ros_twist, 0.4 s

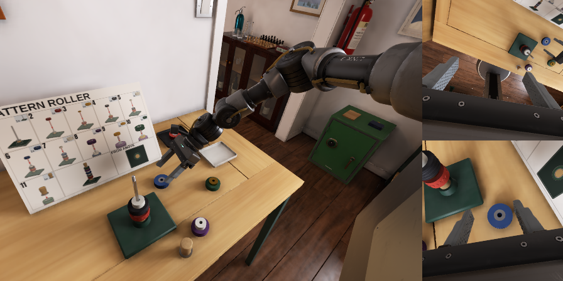R 584 -206 65, 25 70 -67, 94 -34 -1, 68. L 571 158 513, 0 0 -100, 0 -100 0, 110. Camera 205 89 582, 45 -64 -62, -76 -64 11

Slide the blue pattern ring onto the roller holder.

right_twist: {linear: {x: 0.008, y: -0.011, z: -0.007}, angular: {x: 0.00, y: 0.00, z: 0.00}}
right_gripper: {position: 0.068}
left_twist: {linear: {x: 0.000, y: 0.000, z: 0.000}, angular: {x: 0.00, y: 0.00, z: 0.00}}
left_gripper: {position: 0.110}
